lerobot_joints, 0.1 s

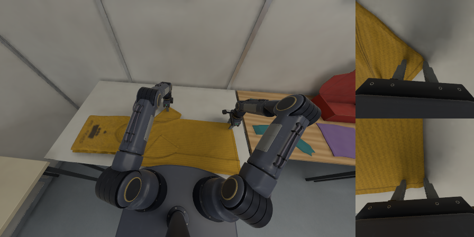R joints 23 58 6 78 -37 43 -83, 539 -340 19, 0 0 -100, 100 0 0, 42. L joints -9 82 -22 43 2 58 -85, 658 149 20, 0 0 -100, 100 0 0, 40. Torso joints 593. Base. Head 6 56. Camera 45 6 795, 55 6 -83, 10 -100 0
{"right_j1.pos": 22.9, "right_j2.pos": 58.4, "right_j3.pos": 6.3, "right_j4.pos": 77.9, "right_j5.pos": -37.0, "right_j6.pos": 42.8, "right_j7.pos": -82.5, "right_grip.pos": 39, "left_j1.pos": -9.2, "left_j2.pos": 81.6, "left_j3.pos": -22.1, "left_j4.pos": 42.8, "left_j5.pos": 2.1, "left_j6.pos": 57.9, "left_j7.pos": -85.5, "left_grip.pos": 36, "t1.pos": 593.4, "forward.pos": 0.0, "left.pos": 0.0, "turn_left.pos": 0.0, "pan.pos": 5.7, "tilt.pos": 56.1}

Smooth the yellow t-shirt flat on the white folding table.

{"right_j1.pos": 22.9, "right_j2.pos": 58.8, "right_j3.pos": 6.3, "right_j4.pos": 77.6, "right_j5.pos": -37.1, "right_j6.pos": 42.6, "right_j7.pos": -82.5, "right_grip.pos": 39, "left_j1.pos": -9.0, "left_j2.pos": 82.0, "left_j3.pos": -22.1, "left_j4.pos": 42.5, "left_j5.pos": 2.0, "left_j6.pos": 57.8, "left_j7.pos": -85.5, "left_grip.pos": 36, "t1.pos": 593.4, "forward.pos": 0.1, "left.pos": 0.0, "turn_left.pos": 0.0, "pan.pos": 5.7, "tilt.pos": 56.1}
